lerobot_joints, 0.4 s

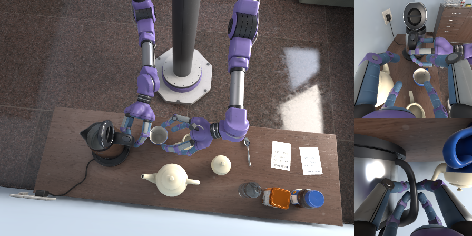R joints 4 -6 97 -33 -39 2, 737 -310 118, 90 -34 -28, 44 59 68, 30, tips 0 -23 178, 22 1 178, 4 27 176, -17 -1 175. L joints 59 -13 29 87 -98 77, 747 -142 194, -4 -89 -45, -72 -29 63, 100, tips 0 60 179, 60 0 179, 0 -60 179, -60 0 179. Camera 978 -147 1232, -29 3 -96, 9 100 1
{"right_j1.pos": 4.3, "right_j2.pos": -6.3, "right_j3.pos": 96.6, "right_j4.pos": -33.2, "right_j5.pos": -39.0, "right_j6.pos": 2.5, "right_grip.pos": 15, "right_thumb_x.pos": 0.0, "right_thumb_y.pos": -22.8, "right_thumb_z.pos": 177.9, "right_index_x.pos": 21.9, "right_index_y.pos": 1.3, "right_index_z.pos": 177.7, "right_middle_x.pos": 4.5, "right_middle_y.pos": 26.6, "right_middle_z.pos": 176.3, "right_ring_x.pos": -17.4, "right_ring_y.pos": -1.3, "right_ring_z.pos": 174.9, "left_j1.pos": 59.2, "left_j2.pos": -12.7, "left_j3.pos": 28.5, "left_j4.pos": 86.5, "left_j5.pos": -98.2, "left_j6.pos": 77.2, "left_grip.pos": 51, "left_thumb_x.pos": 0.0, "left_thumb_y.pos": 60.1, "left_thumb_z.pos": 179.1, "left_index_x.pos": 59.8, "left_index_y.pos": 0.0, "left_index_z.pos": 179.1, "left_middle_x.pos": 0.0, "left_middle_y.pos": -59.6, "left_middle_z.pos": 179.1, "left_ring_x.pos": -59.8, "left_ring_y.pos": 0.1, "left_ring_z.pos": 179.1}

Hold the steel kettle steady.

{"right_j1.pos": 0.4, "right_j2.pos": -6.3, "right_j3.pos": 100.9, "right_j4.pos": -22.3, "right_j5.pos": -34.5, "right_j6.pos": -10.9, "right_grip.pos": 8, "right_thumb_x.pos": 0.0, "right_thumb_y.pos": -10.8, "right_thumb_z.pos": 170.9, "right_index_x.pos": 3.7, "right_index_y.pos": -2.6, "right_index_z.pos": 167.6, "right_middle_x.pos": -2.4, "right_middle_y.pos": 13.8, "right_middle_z.pos": 170.3, "right_ring_x.pos": -6.8, "right_ring_y.pos": 0.1, "right_ring_z.pos": 169.0, "left_j1.pos": 59.2, "left_j2.pos": -12.7, "left_j3.pos": 28.6, "left_j4.pos": 86.5, "left_j5.pos": -98.2, "left_j6.pos": 77.2, "left_grip.pos": 52, "left_thumb_x.pos": 0.0, "left_thumb_y.pos": 60.0, "left_thumb_z.pos": 179.1, "left_index_x.pos": 60.2, "left_index_y.pos": 0.0, "left_index_z.pos": 179.2, "left_middle_x.pos": 0.0, "left_middle_y.pos": -59.9, "left_middle_z.pos": 179.2, "left_ring_x.pos": -60.2, "left_ring_y.pos": 0.0, "left_ring_z.pos": 179.2}
